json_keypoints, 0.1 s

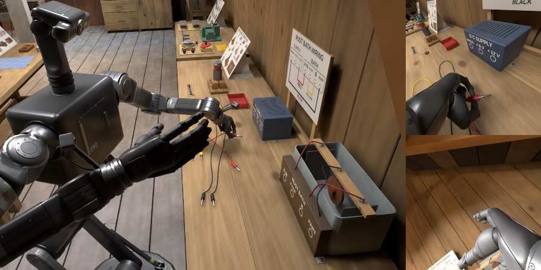R 402 -178 523, 25 96 9, 86 -26 43, 96, tips 15 -12 123, 21 106 124, 4 106 125, -13 107 122, -28 104 102. L 403 494 57, 39 -10 -92, 2 -99 12, 3, tips 17 -33 107, 20 -56 108, 6 -46 62, -10 -43 56, -22 -42 51. Base. Camera 596 -674 840, -23 80 -55, 97 26 -3
{"right": {"points": [371.9, -293.3, 512.1, 351.8, -162.3, 498.1, 452.0, -193.0, 547.9], "thumb": [15.0, -12.0, 123.1], "index": [21.1, 105.6, 124.2], "middle": [4.0, 106.3, 125.3], "ring": [-12.5, 106.7, 121.6], "little": [-28.1, 104.4, 102.2]}, "left": {"points": [356.5, 507.0, 166.8, 403.1, 483.3, 58.2, 402.7, 505.7, 55.5], "thumb": [17.5, -33.4, 107.0], "index": [20.4, -56.4, 108.2], "middle": [6.5, -45.5, 62.4], "ring": [-10.5, -42.9, 55.7], "little": [-21.9, -41.9, 50.9]}, "base": [0.0, 0.0, 0.000]}

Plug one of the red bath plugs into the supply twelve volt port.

{"right": {"points": [372.0, -293.2, 512.1, 351.8, -162.2, 498.1, 452.0, -192.8, 547.9]}, "left": {"points": [356.1, 537.5, 167.7, 404.0, 520.3, 58.6, 400.5, 539.9, 55.8], "thumb": [19.5, -43.4, 101.9], "index": [20.7, -47.1, 103.2], "middle": [6.5, -45.6, 62.4], "ring": [-10.7, -43.2, 55.5], "little": [-21.2, -41.0, 51.2]}, "base": [0.1, 0.0, 0.000]}
